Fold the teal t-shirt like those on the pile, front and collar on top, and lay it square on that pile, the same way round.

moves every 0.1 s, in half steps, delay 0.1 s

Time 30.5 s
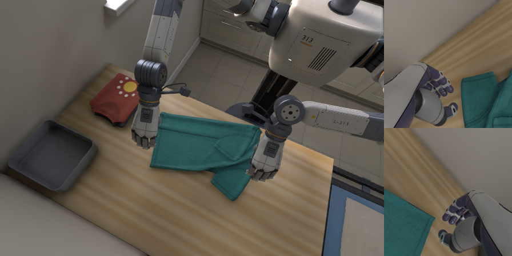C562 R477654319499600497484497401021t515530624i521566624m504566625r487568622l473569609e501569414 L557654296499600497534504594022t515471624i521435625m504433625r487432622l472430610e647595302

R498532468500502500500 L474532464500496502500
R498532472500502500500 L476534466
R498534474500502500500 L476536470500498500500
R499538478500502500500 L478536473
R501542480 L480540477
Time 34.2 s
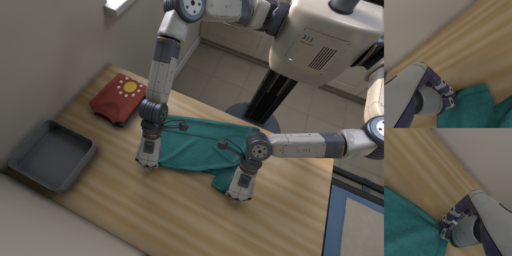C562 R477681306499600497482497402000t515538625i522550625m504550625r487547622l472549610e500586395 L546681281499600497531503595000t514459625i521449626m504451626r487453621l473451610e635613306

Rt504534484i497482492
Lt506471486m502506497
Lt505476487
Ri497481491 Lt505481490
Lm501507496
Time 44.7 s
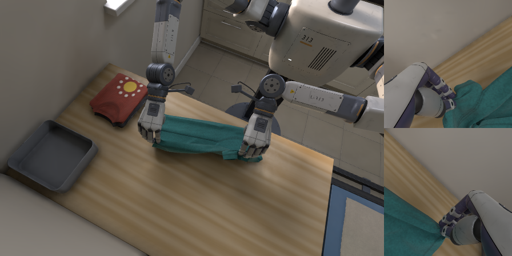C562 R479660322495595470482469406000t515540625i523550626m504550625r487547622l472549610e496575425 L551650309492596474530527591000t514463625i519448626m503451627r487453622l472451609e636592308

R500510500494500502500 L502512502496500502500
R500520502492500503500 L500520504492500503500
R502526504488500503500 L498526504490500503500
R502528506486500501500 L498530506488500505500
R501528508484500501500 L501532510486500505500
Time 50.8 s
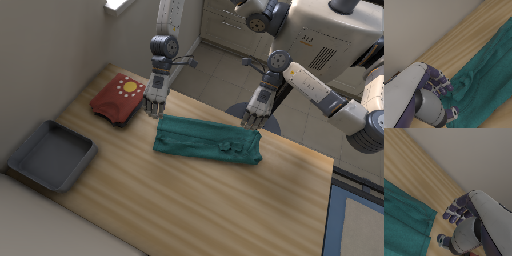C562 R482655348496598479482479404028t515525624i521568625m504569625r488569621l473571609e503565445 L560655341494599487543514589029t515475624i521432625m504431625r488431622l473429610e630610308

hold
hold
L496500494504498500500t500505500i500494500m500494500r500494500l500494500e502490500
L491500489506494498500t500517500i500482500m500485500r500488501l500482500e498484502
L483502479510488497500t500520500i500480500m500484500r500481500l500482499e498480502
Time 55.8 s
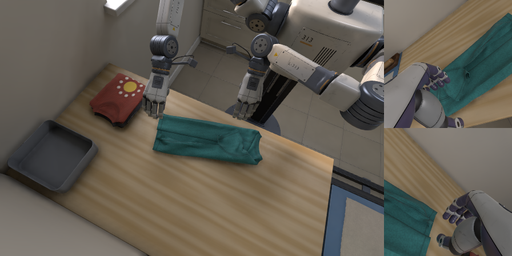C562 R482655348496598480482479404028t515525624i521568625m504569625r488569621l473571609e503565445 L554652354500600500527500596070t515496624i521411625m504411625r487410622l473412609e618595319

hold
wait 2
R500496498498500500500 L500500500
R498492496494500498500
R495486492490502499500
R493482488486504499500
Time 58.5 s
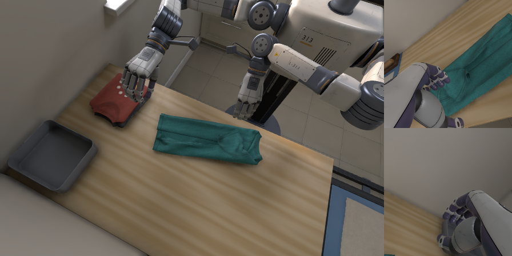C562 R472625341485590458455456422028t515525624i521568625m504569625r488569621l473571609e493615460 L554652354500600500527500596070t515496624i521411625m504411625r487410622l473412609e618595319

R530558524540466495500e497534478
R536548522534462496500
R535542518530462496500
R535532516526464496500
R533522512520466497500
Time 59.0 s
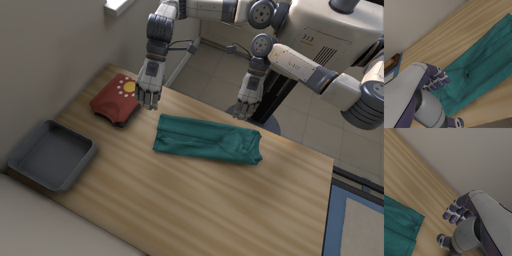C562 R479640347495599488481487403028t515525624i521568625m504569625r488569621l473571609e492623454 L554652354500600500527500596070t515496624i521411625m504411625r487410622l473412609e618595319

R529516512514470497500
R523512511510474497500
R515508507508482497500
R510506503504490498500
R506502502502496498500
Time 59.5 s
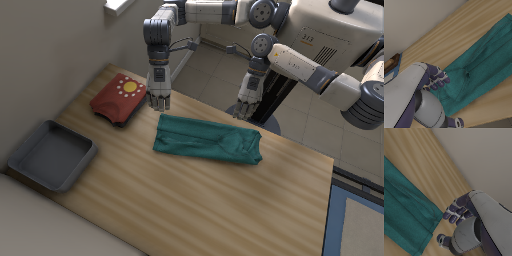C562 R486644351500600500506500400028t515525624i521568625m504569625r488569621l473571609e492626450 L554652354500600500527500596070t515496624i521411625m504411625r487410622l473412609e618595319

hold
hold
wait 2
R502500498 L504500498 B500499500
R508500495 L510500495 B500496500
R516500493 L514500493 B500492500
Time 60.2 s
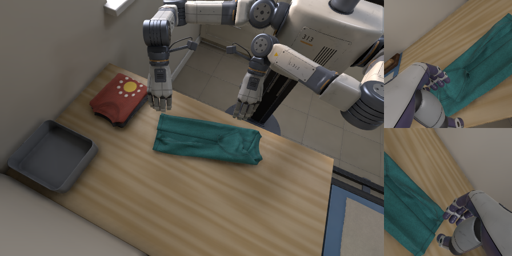C562 R487644351500600500507500400028t515525624i521568625m504569625r488569621l473571609e491627450 L554652354500600500527500596070t515496624i521411625m504411625r487410622l473412609e618595319

R519502491 L517500491 B500488500
R521502491 L521500491 B500487500
R521502489 L523500490 B500486500
R523500488 L523500490 B500487500
R521498489 L521500489 B500488500
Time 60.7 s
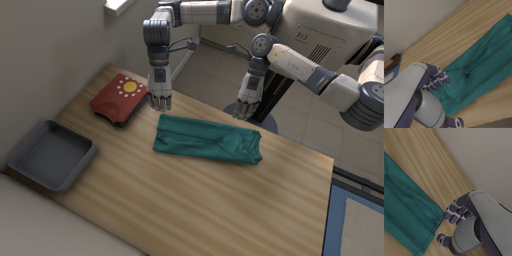C562 R487644351500600500507500400028t515525624i521568625m504569625r488569621l473571609e485629449 L554652354500600500527500596070t515496624i521411625m504411625r487410622l473412609e617595318

R514500493 L514500493 B500492500
R510500495 L508500495 B500496500
L506500498
R506498496 L506500496 B500500499
R506500494500498500500 L506500496 B500500497
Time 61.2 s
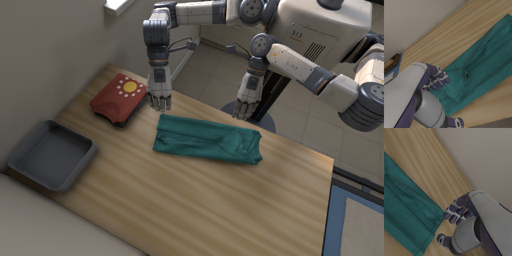C562 R487644351500600500507500400028t515525624i521568625m504569625r488569621l473571609e483630449 L553652354500600500527500596070t515496624i521411625m504411625r487410622l473412609e616595318

R503500492 L504500496500498500500 B500500495
R505500488500496500500 L506500496 B500500493
R509500483 L507500491500496500500 B500500492
R513500479500496502500 L511500489500496500500 B500500490
R513500477500496500500 L513500487500494500500 B500500488
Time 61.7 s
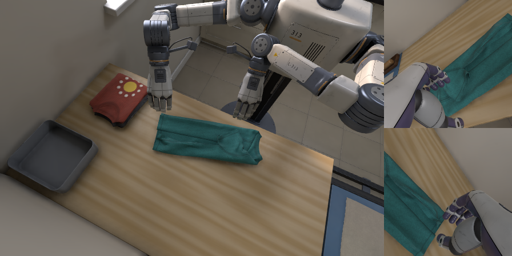C562 R487644350500600500507500400028t515525624i521568625m504569625r488569621l473571609e484632447 L554652354500600500527500596070t515496624i521411625m504411625r487410622l473412609e615595317

R514502475500494500500 L513500487500494500500 B500500486
R514500473500494500500 L513500487500494500500 B500500485
R518500469500492500500 L517500485500494500500 B500500484
R520500467500492500500 L519500483500494500500 B500500483
R522500462500492500500 L519500481500492500500 B500500481
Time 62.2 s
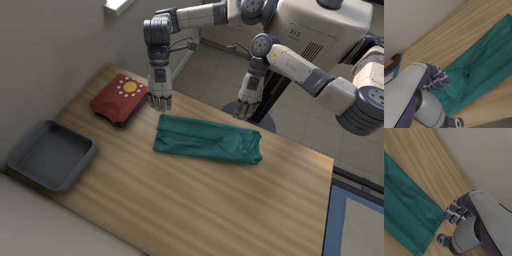C562 R487644350500600500508500400028t515525624i521568625m504569625r488569621l473571609e485636446 L554652354500600500527500596070t515496624i521411625m504411625r487410622l473412609e613595314

R522500462500492500500 L521500481500492500500 B500500480
R523500460500492500500 L521500481500492500500 B500500479
R525500458500492500500 L523500480500490500500e519494489 B500500478
R525500456500490500500 L525500478500490500500 B500500477
R525500456500490500500 L524500476500490500500 B500500476
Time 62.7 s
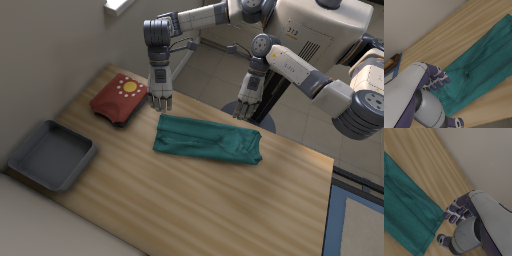C562 R487644350500600500508500400028t515525624i521568625m504569625r488569621l473571609e486638444 L554652354500600500527500596070t515496624i521411625m504411625r487410622l473412609e609595312

R527498454500490500500 L524500476500490500500 B500500475
R529500452500490500500 L526500476500490498500 B500500475
R529500452500490500500 L526500476500490498500 B500500475
R527500452500490500500 L526500476500490500500 B500500475
R527500452498490500500 L526500476500490500500 B500500474
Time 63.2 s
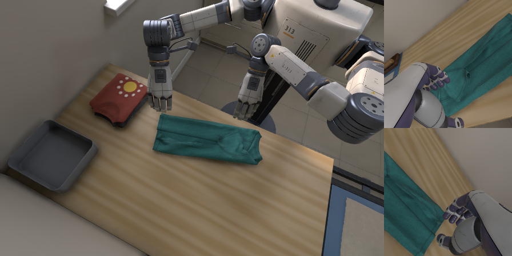C562 R487644350500600500508500400028t515525624i521568625m504569625r488569621l473571609e489639443 L554652354500600500527500596070t515496624i521411625m504411625r487410622l473412609e604595309

R529500452498490500500 L526500476500490500500 B500500474
R529500452500490500500 L526500476500490500500 B500500474
R529500452500490500500 L524500476500490500500 B500500475
R527500452500490500500 L524500476500490500500 B500500475
R527502454500490500500 L524500476500490500500 B500500475
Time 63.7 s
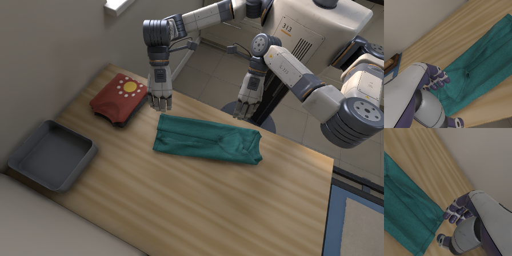C562 R487644350500600500508500400028t515525624i521568625m504569625r488569621l473571609e492639443 L554652354500600500527500596070t515496624i521411625m504411625r487410622l473412609e600596306

R525500456500490500500 L525500478500490500500 B500500476
R525500456500490500500 L525500478500490500500e523494484 B500500477
R525500458500492500500 L523500478500490500500 B500500478
R523498460498492500500 L521500479498492500500 B500500479
R522500462500492500500 L521500481500492498500 B500500480
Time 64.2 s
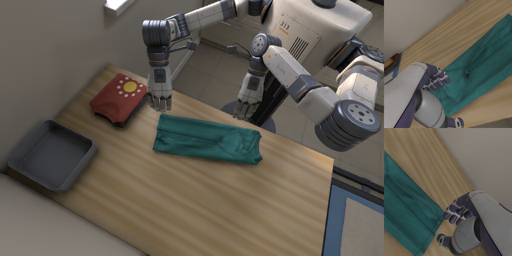C562 R487644351500600500508500400028t515525624i521568625m504569625r488569621l473571609e494639443 L554652354499600500527500596070t515496624i521411625m504411625r487410622l473412609e596595305

R520500465500492500500 L519500483500492498500 B500500481
R520500465500492502500 L519500483500492500500 B500500482
R518500469500494502500 L517500485500494500500 B500500484
R516500473500494500500 L515500487500494500500 B500500485
R514500475 L513500487500494500500 B500500486
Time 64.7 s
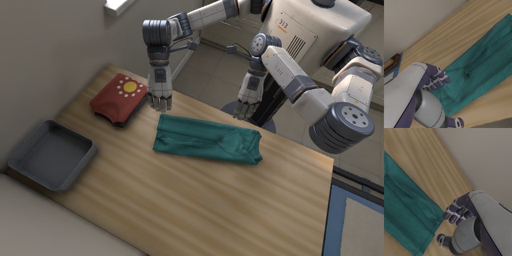C562 R487644351500600500508500400028t515525624i521568625m504569625r488569621l473571609e496638443 L554652354500600500527500596070t515496624i521411625m504411625r487410622l473412609e592596303

R513500479500496500500 L511500489 B500500488
R511500481500496500500 L509500489500496500500e512492493 B500500490
R509500483500496500500 L509500491 B500500492
R507500487 L508500493 B500500493
R505500492500498500500 L506500496500498500500 B500500495
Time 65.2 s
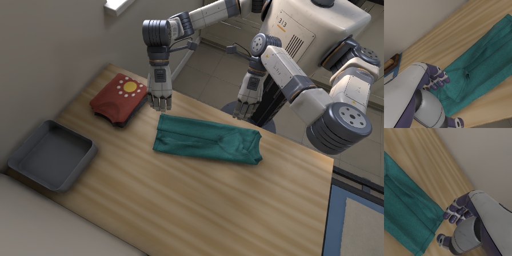C562 R487644351500600500507500400028t515525624i521568625m504569625r488569621l473571609e498637443 L554652354500600500527500596070t515496624i521411625m504411625r487410622l473412609e590595302

R504500494
B500500499
hold
hold
R498500502500496500500t500498500i500503500m500502500r500502500l500502500 L491500493500504500500t500493500i500506500m500505500r500504500l500501500e510490493
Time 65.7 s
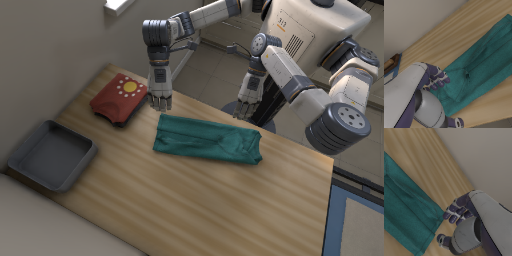C562 R487644351500600500507500400028t515525624i521568625m504569625r488569621l473571609e498637443 L554652354500600500527500596070t515496624i521411625m504411625r487410622l473412609e589595302

R496502504500492500500 L483498483500508500500t500486500i500513500m500512500r500512500l500509500e518480493
R495504508500486500500t500498500l500502500 L472496472498514500500t500486500m500512500e527468488
R493506511498480500500 L464496464498520500500t500488500i500512500m500512500r500512500e535462486
R491506513498476498500 L455496459498524502500t500499500i500501500m499500500r500506500l499504499e539464485
R489508513500474498500 L449496457500526502500t501493499i500504499m500501499r500506500l499505499e539480481
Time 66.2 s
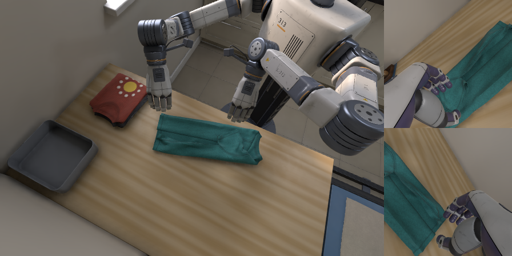C562 R486645353500600499521499402033t515523624i521571625m504570625r488571621l473573609e498637444 L546651347500600499540501591040t515480624i521426625m504425625r487425622l473422610e596588300

R489510513500472500500 L445496456500528502500t500498500i500503500m500504500l500503500e535496482
R491512511498470500500 L445496456498530502500t500497500m500505500l500503500
R491512511498472498500 L445498460498528502500t500499501l500501500
R493512511500472498500 L445498464498528502500t500497500m500499500e519524483
R493514511500472500500 L446500466500528502500t501489498i500505499m500502500
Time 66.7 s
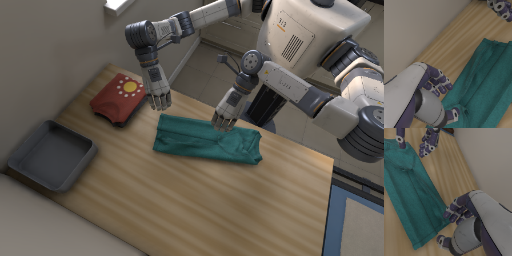C562 R483648356501600499545498411033t515523624i521571625m504570625r488571621l473573609e498636442 L532650336498600499562502578034t515477624i521429625m504428625r487428622l472427609e603589295

R495516508500470500500 L448498467500530502500t500497499i500502500m500501500
R494514506498470500500 L448498471498528502500t500503500i500499500m500502500
R496514506498472498500 L446498476498528502500
R496516506500472498500 L447500480498528502500i500498500
R496516504500472500500 L449500481500530502500
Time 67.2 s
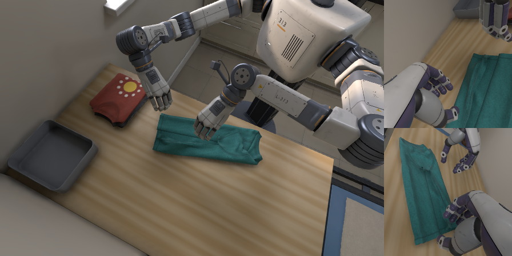C562 R482652358503600498566497425033t515523624i521571625m504570625r488571621l473573609e499635439 L518650329497600498580503560033t515477624i521429625m504429625r487428622l472426609e605593293

R498516500500472500500 L451502483500528502500e494504502
R500516500500474500500 L449502485500528502500
R502518500500476500500 L445506492498528502500
R500518500500478500500 L444512496500528502500
R502518498500478500500 L442520498500530500500
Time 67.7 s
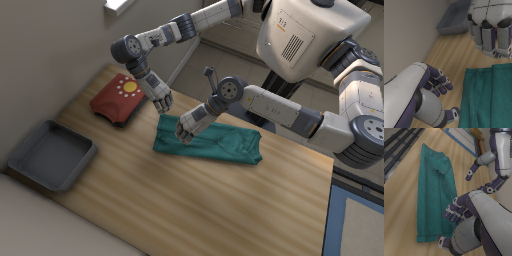C562 R482656358503600498581497442033t515523624i521571625m504570625r488571621l473573609e500633434 L504651326496600499592504538033t515477624i521429625m504429625r487428622l472426609e601596295

R502518498500478500500 L440526496500530500500
R502522498500478500500 L440532500500528500500
R504524498500478500500 L442536502500528502500
R504526498500478500500e505490484 L446540504500528502500
R504528498500478500500e501482486 L450542503500528502500
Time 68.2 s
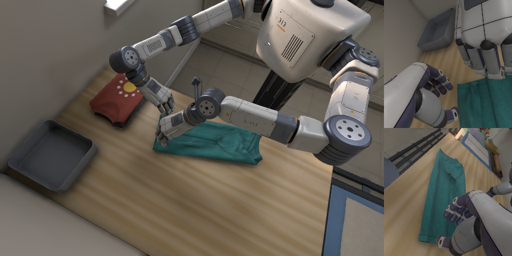C562 R483662357503600499591496459033t515523624i521571625m504570625r488571621l473573609e501632429 L489660326497600500599503513033t515477624i521429625m504429625r487428622l472426609e592603299

R504532498500480500500e501484486 L456544503500528502500
R504536498500482500500e505492484 L464546502500526502500
R504542498500488500500e504498494 L474550502500516500500
R506544498e500504502 L480548503
R506542502e498510506 L488542503
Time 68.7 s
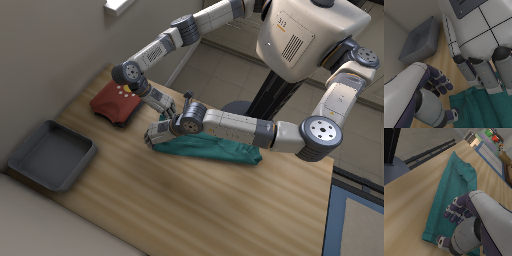C562 R484672357503600499596496472033t515523624i521571625m504571625r488571621l473573609e502630426 L481672327497600500600503495033t515477624i521429625m504429625r488428622l472426609e585612304

R504532502 L494530502
R502516500 L498516500
hold
R500502500
L500500500
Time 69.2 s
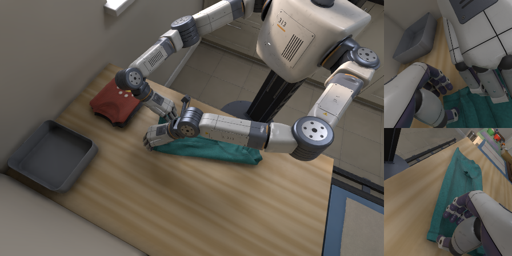C562 R484676357504600499596496471033t515523624i521571625m504571625r488571621l473573609e502631427 L480676327496600500600504496033t515477624i521429625m504429625r488428622l472426609e584615305

hold
hold
R504502500 L506504498
R510506499 L510508495
R510510499 L510510495
R508512497 L508510495
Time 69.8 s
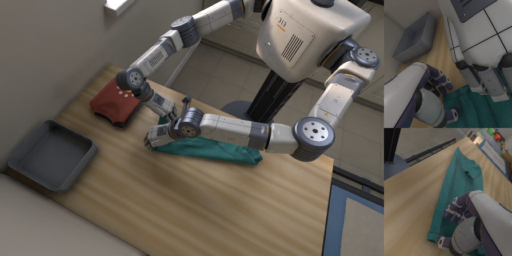C562 R486677357504600499596496471033t515523624i521571625m504571625r488571621l473573609e502633428 L481677327496600500600504496033t515477624i521429625m504429625r488428622l472426609e586615304

R504512498 L504512498
R502514500 L502514500t500498500i500501500r500505500l500505500
R500514500 L500516500t500493499i500503500m500502500
R500514500 L500516500t500490498i500505499r500505500e496504502
R500510500 L500510500t500492499m500503500l500503500e496498502
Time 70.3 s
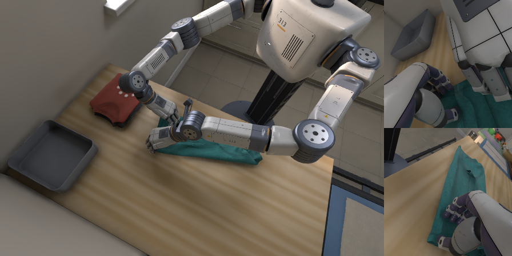C562 R486680357504600499596496471033t515523624i521571625m504570625r488571621l473573609e503634428 L482680326496600500600504496028t515474624i521431625m504430625r488433622l472431609e586617304

L500504500t500497500i500502500r500502500
R500508500 Lt500501501r500502500l500502500
Lt500502501r500503500l500502500
Rt501500500 Lt500502501m500501500l500503500
Rt501505500i500496500m500495500r500495500l500495500 Lt500499500i500501500m500502500r500502500
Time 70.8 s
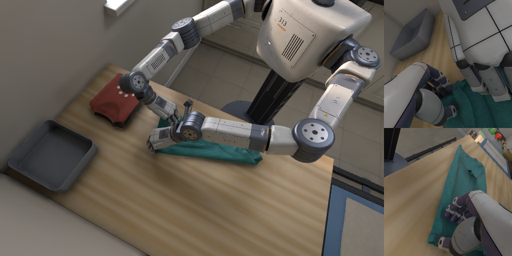C562 R486680357503600499596497471033t515523624i521571625m504570625r488571621l473573609e503634428 L482681327496600500600504496022t515470623i521434625m504432625r488437622l472434609e586616304

Lt501492498i500505499m500504499r500502500
Rt500505500r500495500l500495500 Lt502485496i499509498m500506499l500501500
Rt500505500i500496500m500495500r500495500l500495500 Lt502484495i499509498
Ri500496500m500495500r500495500l500495500 Lt501488496i500507498m500505499r500502500l500502500
Rt500504500i500496500m500495500r500495500l500495500 Lt501492497i500506498m500504499r500503500l501503500
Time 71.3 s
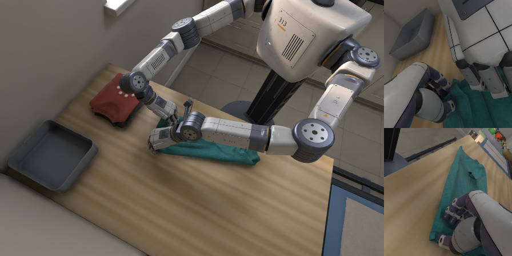C562 R486680357503600499596497471022t515527624i521565625m504563625r488563622l472565609e503634428 L482681327496600500600504496004t516458620i520440624m504438624r488439622l472436609e586616304

Rt500505500i500496500m500495500r500495500l500495500 Li500506499
Rt500505500i500496500m500495500r500495500l500495500 Lt501493498m500503500l500502500
Rt500505500i500496500m500495500r500495500l500495500 Li500506499r500502500l500502500
Rt500506500i500496500m500495500r500495500l500495500 Lt501492497i500507498m500504499l500502500
Rt501506500i500496500m500495500r500495500l500495500 Lt501491497i500508498r500502500l500502500
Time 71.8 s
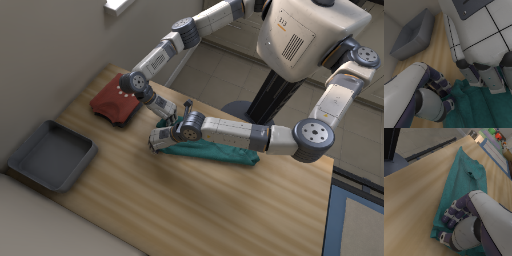C562 R486680357503600499596497471011t514532625i521559625m504557626r488556622l472558609e503634428 L482681327496600500600504496002t516458621i521441624m504440624r488442622l472440609e586616304

Rt501506500i500496500m500494500r500495500l500495500 Lm500504499r500502500l500502500
Rt501507499i500495500m500494499r500495500l500494500 Lt501490497
Rt501508499i500495500m500493499r500495500l500494500 Li499508497m501504499r500502500
Rt500503499i500495500m500493499r500495500 Lt501489496i499509497m501505499l500501500
Ri500494499m500498499 Ll500502500
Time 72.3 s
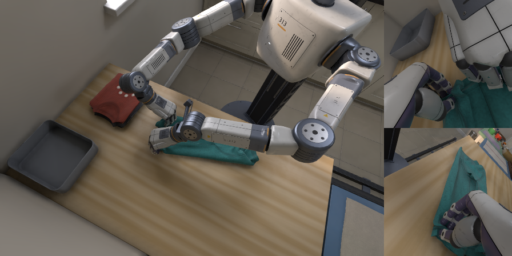C562 R487680356503600499596497471004t514535626i521555626m503552627r488549622l472549609e503634428 L482681327496600500600504496002t516458622i521441625m504441625r488445622l472442609e586616304

Ri500493499 Lr500501500
Ri500493499 Li500510497m500505498
Rt501511497i499496498m501495498 Lt501488496r500501500
Rt502518494i499493496m501493497
Rt503525491i498490495m501491496 Lm500506498r500501500l500501500
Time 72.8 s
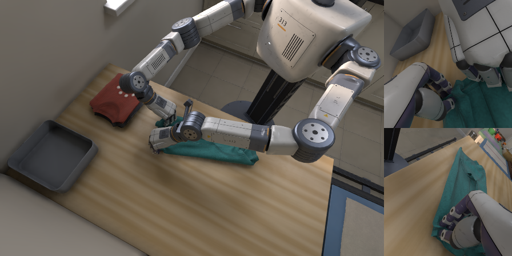C562 R487680356503600499596496471001t514534625i521550625m504551626r488547622l472549609e503634428 L482680327496600500600504496001t517458622i521441625m504442625r488446622l472444609e586616304

Rt503525491 Lt501487495i499511496r500501500
Lr500502500
Ri500491496 Ll500501500
Ri500491496
Rt503525491i500491496
Ri499491496m501491497
Rt503526491i499491496
R498506500 L500502498
R500500502502500502500i499490496m500491496 L502496498500500500500
R504492502502500506500t503527490 L506488498
R510480499503500510500m500490495 L510478499500500502500
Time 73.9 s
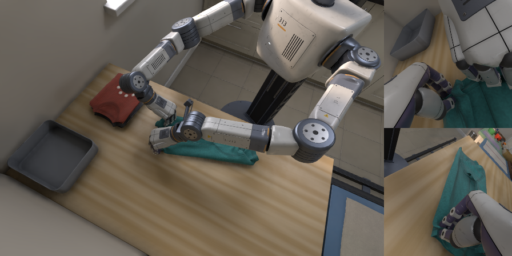C562 R487680356503600499596497471000t514534626i521549625m504551627r488547622l472549609e503634428 L482680326496600500600504496001t517458622i521441625m504442625r487448622l472446609e586616303

R518470497503500510500 L514468499500500504500
R522464497503500508500 L518462497500500504500
R526464496502500506500 L524460496500500504500
R528464496 L528464496500500504500
R532466496502500502500 L532466496500500504500
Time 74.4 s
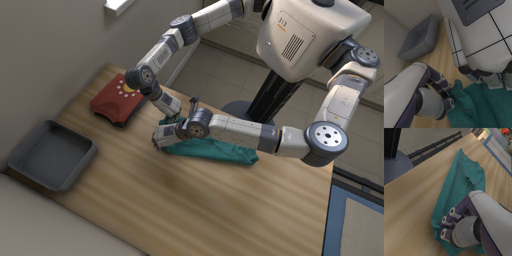C562 R492672356495600501596505472000t514535626i522549625m503550627r488547622l472549609e501633431 L487671326493600500600507496001t517458622i521441625m504442625r487448622l472446609e593611298

R534466494 L534468494500500504500
R536466494500500502500 L536468494500500504500e537476480
R536468494500500502500e496492502 L536470494500500504500
R536468496500500502500 L538468495500500504500
R534466496502500504500 L536468496500500504500
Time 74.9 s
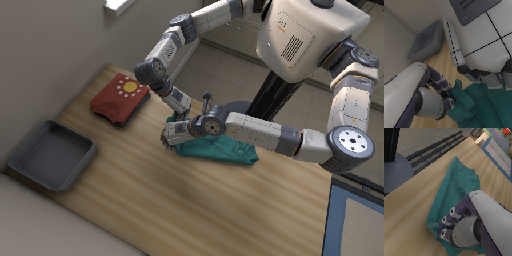C562 R499664355493600502596507472000t514534626i522549625m503550627r488547622l472549609e500632432 L494664325489599500599511496001t517457622i521441625m504442625r487448622l472446609e600607294

R536470496 L536470496500500504500
R534468494500500502500 L534468494500500504500
R534468494500500502500i498490496 L534468494500500504500
R534468494500500504500 L534468496502500506500
R536468496502500504500 L534466496502502506500
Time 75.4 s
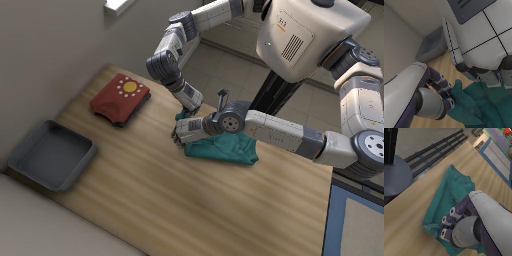C562 R509655353490599503595510472000t514534626i522549625m503550627r488547622l472549609e500628430 L504655323485599500599515496001t517457622i521441625m504442625r487448622l472446609e613603289

R534468496502500504500 L536468496500502506500
R532468494 L534470496500500504500
R530472494500500504500 L530474496500500504500
R524478496e500484494 L524476496
R518484499e496478498 L518484497500500502500
